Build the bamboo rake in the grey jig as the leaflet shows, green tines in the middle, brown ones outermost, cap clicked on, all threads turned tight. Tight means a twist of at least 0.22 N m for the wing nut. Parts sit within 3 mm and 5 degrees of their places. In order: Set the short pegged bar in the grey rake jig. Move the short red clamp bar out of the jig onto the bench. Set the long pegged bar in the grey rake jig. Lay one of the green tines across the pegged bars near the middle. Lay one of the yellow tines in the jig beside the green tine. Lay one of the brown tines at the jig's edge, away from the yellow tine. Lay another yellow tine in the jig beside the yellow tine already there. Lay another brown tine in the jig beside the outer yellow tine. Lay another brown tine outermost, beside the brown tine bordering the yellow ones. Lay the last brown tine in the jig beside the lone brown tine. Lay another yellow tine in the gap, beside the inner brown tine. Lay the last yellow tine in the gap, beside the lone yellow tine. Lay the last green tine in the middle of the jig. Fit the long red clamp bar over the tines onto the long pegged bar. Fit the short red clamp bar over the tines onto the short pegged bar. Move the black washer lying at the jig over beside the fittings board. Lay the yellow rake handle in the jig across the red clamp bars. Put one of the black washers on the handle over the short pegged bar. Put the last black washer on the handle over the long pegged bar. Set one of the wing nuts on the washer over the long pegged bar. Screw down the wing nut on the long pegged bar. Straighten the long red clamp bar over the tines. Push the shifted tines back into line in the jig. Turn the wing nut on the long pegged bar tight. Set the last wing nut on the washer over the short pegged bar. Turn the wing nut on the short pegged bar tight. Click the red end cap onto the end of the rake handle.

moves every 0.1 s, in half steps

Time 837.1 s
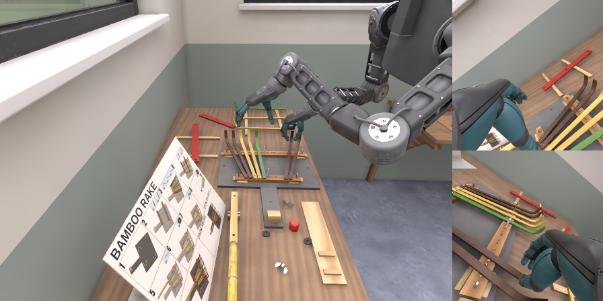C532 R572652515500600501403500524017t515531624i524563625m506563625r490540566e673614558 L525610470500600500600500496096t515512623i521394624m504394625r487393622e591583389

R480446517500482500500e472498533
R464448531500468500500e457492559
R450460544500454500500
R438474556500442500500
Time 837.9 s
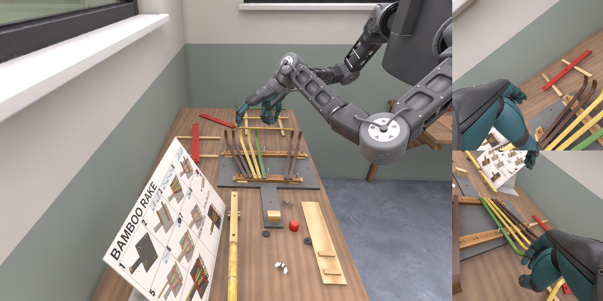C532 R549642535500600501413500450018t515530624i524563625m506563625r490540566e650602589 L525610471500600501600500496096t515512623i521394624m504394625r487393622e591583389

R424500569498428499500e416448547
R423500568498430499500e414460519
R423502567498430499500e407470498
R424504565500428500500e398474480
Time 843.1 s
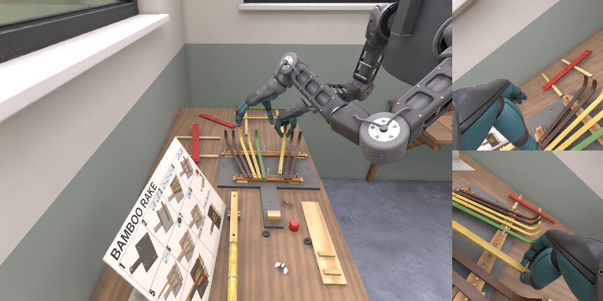C532 R564650515500600504403499523008t515536624i523559625m506559625r490542557e658614565 L525610470500600500600500496096t515512623i521394624m504394625r487393622e591583389

R500510500
hold
hold
R498506499498498499500
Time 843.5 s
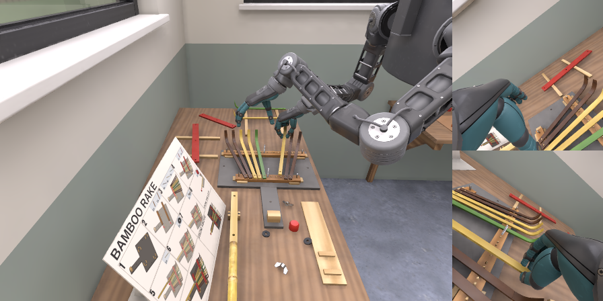C532 R564650515500600504402499522008t515536624i523559625m506559625r490542557e659614565 L525610470500600500600500496096t515512623i521394624m504394625r487393622e591583389

R498514499
R498520499500496500500
R499522497e498498508
R501522498
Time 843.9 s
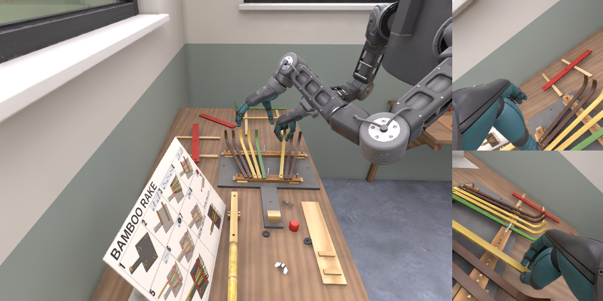C532 R564654515500600503402500520008t515536624i523559625m506559625r490542557e659614566 L525610470500600500600500496096t515512623i521394624m504394625r487393622e591583389

R500518500498500499500
hold
hold
R500500500
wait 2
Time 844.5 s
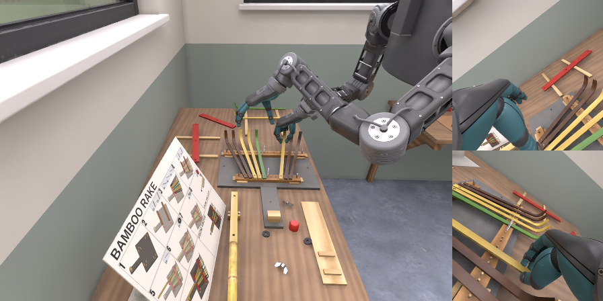C532 R564656515501600502402500520008t515536624i523559625m506559625r490542557e659614566 L525610471500600500600500496096t515512623i521394624m504394625r487393622e591583389

R500504500
R501510503497500501500
R501514503495500502500t500514496r500501499
R501514503495500502500t500510497i499495499m500494498
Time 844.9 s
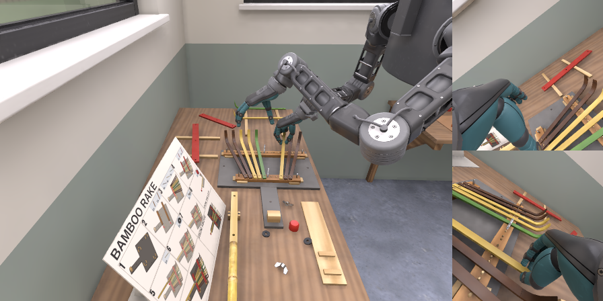C532 R564658515500600500402500520008t515535624i523559625m506559625r490543556e660614567 L525610471500600501600500496096t515512623i521394624m504394625r487393622e591583389

Rt500504499i500498499m500498499r500499500
R498504499t500499500i500501500m500501500r500499501
Rt500497500i500503500m500503500
hold
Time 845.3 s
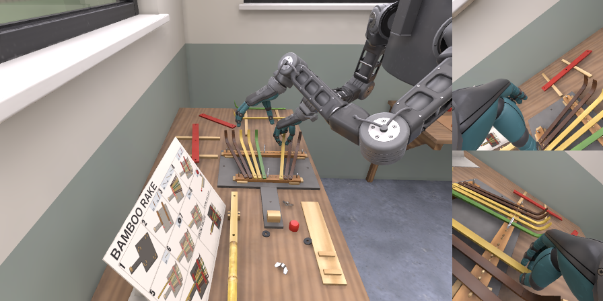C532 R564659515500600500402500520013t515533624i523561625m506561625r490542557e660613567 L525610470500600500600500496096t515512623i521394624m504394625r487393622e591583389

R500498500
Rm500501500r500499503
Rt501499500m500501500r500499505
Rr500499505
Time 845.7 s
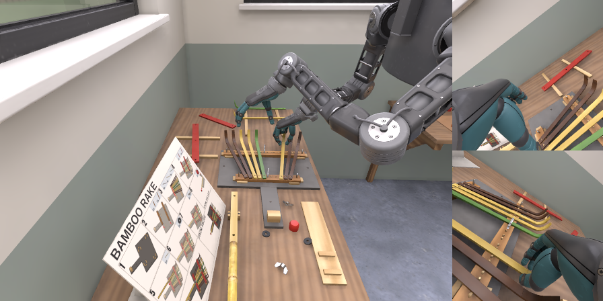C532 R564659515500600500402500520015t515532624i523562625m506562625r490541561e660613567 L525610471500600500600500496096t515512623i521394624m504394625r487393622e591583389

R500494500t500499500r500499505
R500488500i500501500r500499504
R500482500
R500484500r500500502
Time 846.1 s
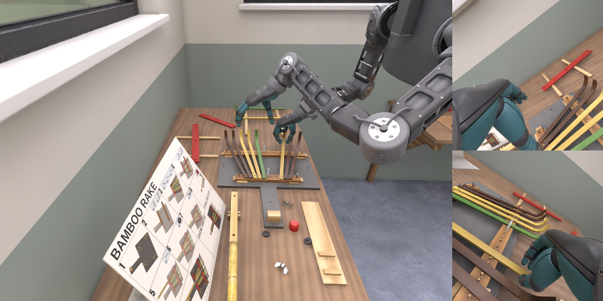C532 R564656515500600499402500520017t515531624i523563625m506562625r490540565e660613567 L525610471500600500600500496096t515512623i521394624m504394625r487393622e591583389

R500488500
hold
hold
hold
R496490500
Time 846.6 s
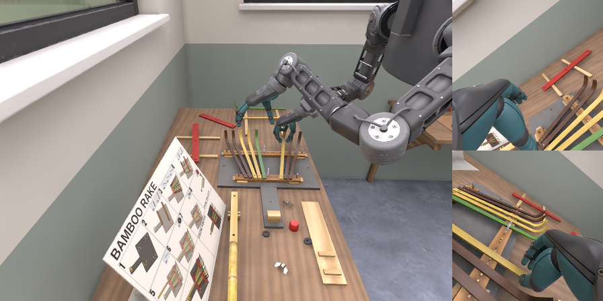C532 R564655515500600500402500520017t515531624i523563625m506562625r490540566e660613567 L525610470500600500600500496096t515512623i521394624m504394625r487393622e591583389

R492474498
R485448495
R479426494
R473410491e453504487
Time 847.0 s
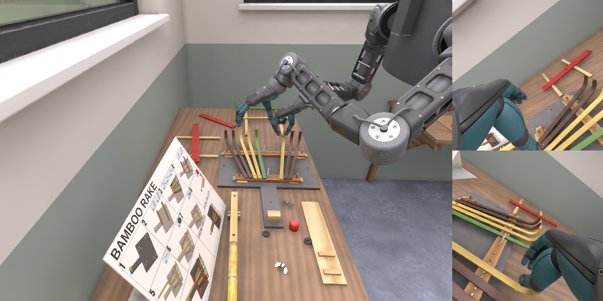C532 R560644514500600499402500520017t515531624i523563625m506562625r490540566e656614566 L525610470500600500600500496096t515512623i521394624m504394625r487393622e591583389

R473404491
R473406491
R477416493
R483438494
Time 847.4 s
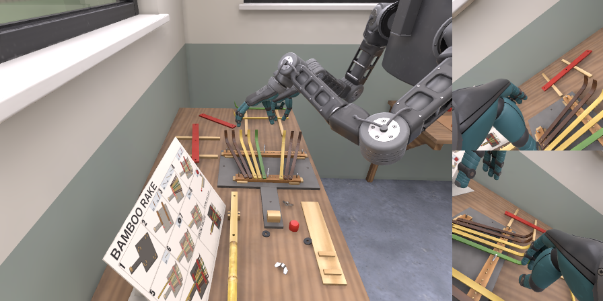C532 R555625512500600499402500520017t515531624i523563625m506563625r490540566e645615561 L525610470500600500600500496096t515512623i521394624m504394625r487393622e591583389

R488460496
R494482499
hold
hold
hold
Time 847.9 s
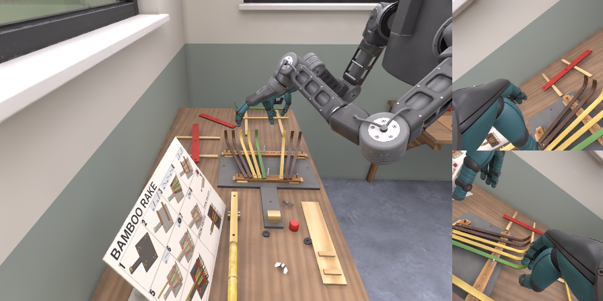C532 R554622512500600499402500520017t515531624i523563625m506563625r490540566e641614560 L525610471500600500600500496096t515512623i521394624m504394625r487393622e591583389

Re487492520
Re468480549
Re454470569
Re451462569
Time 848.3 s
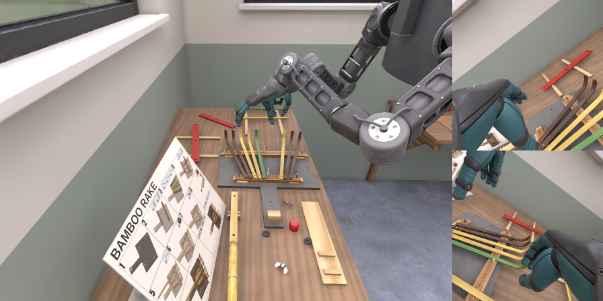C532 R554622512500600500402500520017t515531624i523563625m506563625r490540566e636611568 L525610471500600501600500496096t515512623i521394624m504394625r487393622e591583389

Re451458565
Re451452560
R502500501e451450556
Re452448550
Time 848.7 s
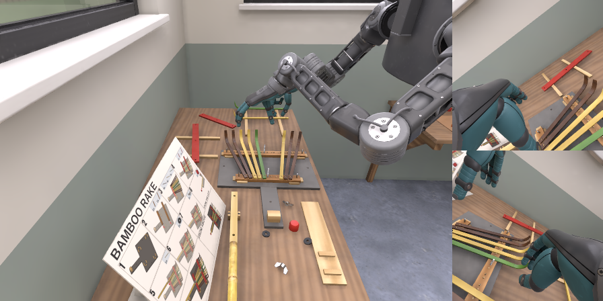C532 R554622512499600500402499520017t515531624i523563625m506563625r490540566e626602581 L525610471500600501600500496096t515512623i521394624m504394625r487393622e591583389

Re468464533
R500500500
hold
hold
